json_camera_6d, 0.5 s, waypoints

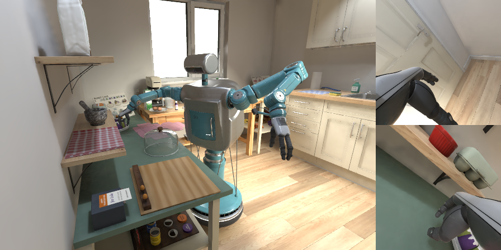R -514 -2 1545, -2 96 29, -99 3 -17, 18, tips 15 23 125, 15 69 126, 7 43 74. L 372 106 791, 3 95 30, -4 -30 95, 96, tips 15 12 123, 21 -106 124, 4 -106 125. Base. Camera 556, -2 -95 -30
{"right": {"position": [-0.514, -0.002, 1.545], "rotation": [0.169, 0.293, -0.941, -0.985, 0.030, -0.168], "gripper": 0.018, "thumb": [0.015, 0.023, 0.125], "index": [0.015, 0.069, 0.126], "middle": [0.007, 0.043, 0.074]}, "left": {"position": [0.372, 0.106, 0.791], "rotation": [-0.999, 0.039, -0.033, -0.043, -0.295, 0.954], "gripper": 0.096, "thumb": [0.015, 0.012, 0.123], "index": [0.021, -0.106, 0.124], "middle": [0.004, -0.106, 0.125]}, "base": [0.000, 0.000, 0.000]}

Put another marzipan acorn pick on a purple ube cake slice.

{"right": {"position": [-0.514, -0.002, 1.545], "rotation": [0.157, 0.299, -0.941, -0.987, 0.029, -0.156], "gripper": 0.018, "thumb": [0.015, 0.023, 0.125], "index": [0.015, 0.069, 0.126], "middle": [0.006, 0.043, 0.073]}, "left": {"position": [0.372, 0.106, 0.791], "rotation": [-0.999, 0.032, -0.022, -0.031, -0.294, 0.955], "gripper": 0.096, "thumb": [0.015, 0.012, 0.123], "index": [0.021, -0.106, 0.124], "middle": [0.004, -0.106, 0.125]}, "base": [0.051, 0.110, 0.000]}
